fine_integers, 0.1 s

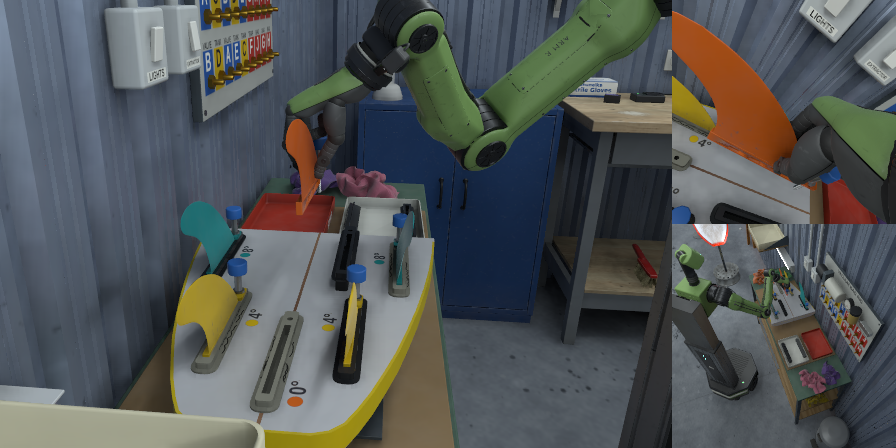R 523 -401 266, 2 -6 -100, 58 -81 6, 0, tips 15 39 124, 25 54 126, 6 53 125, -10 43 55. Base. Camera 1019 181 485, -63 -68 -36, -74 68 1
52321,-40116,26576,29307,9429,79,0,1466,3933,12366,2455,5420,12579,586,5332,12473,-1005,4313,5533,0,0,0

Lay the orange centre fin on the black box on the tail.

52300,-40110,26635,29290,9395,58,0,2209,8556,9260,1529,2335,10684,420,2840,10676,-1002,4269,5571,0,0,-120
